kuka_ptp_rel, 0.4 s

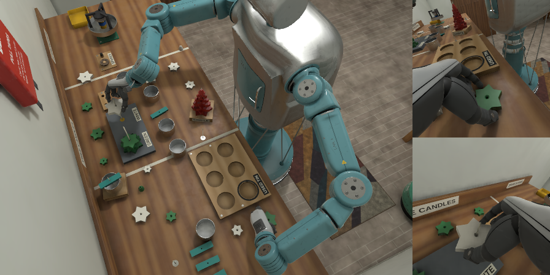R joints 89 25 -79 92 33 -98 130, 652 -138 116, 39 23 -89, 50 -87 0, 38, tips 15 10 125, 15 81 125, 7 45 63. L joints 58 79 -64 74 124 -97 -85, 331 472 16, -45 -4 -89, -9 100 0, 37, tips 15 -11 124, 15 -82 125, 6 -44 74. Torso joints 222. Base. Camera 620 596 1017, -21 -44 -87, -90 43 0

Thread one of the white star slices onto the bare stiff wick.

R: PTP_REL {A1 -4.73, A2 -0.61, A3 -3.70, A4 -2.98, A5 -4.19, A6 5.49, A7 3.26}
R: GRIP(23.2)
L: PTP_REL {A1 0.03, A2 0.04, A3 0.02, A4 0.07, A5 0.01, A6 -0.01, A7 0.05}
L: GRIP(37.0)
